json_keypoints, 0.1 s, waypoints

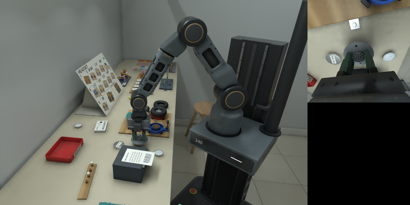R 327 -273 43, -1 0 -100, -58 81 1, 31. Base. Camera 900 311 621, -67 -59 -44, -67 74 3
{"arm": {"points": [327.8, -273.2, 163.0, 341.3, -293.4, 42.8, 312.0, -252.2, 43.2]}, "base": [0.0, 0.0, 0.000]}

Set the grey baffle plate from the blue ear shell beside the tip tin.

{"arm": {"points": [332.3, -272.2, 134.0, 345.5, -289.8, 13.9, 319.6, -253.4, 14.1]}, "base": [0.4, 0.0, 0.001]}
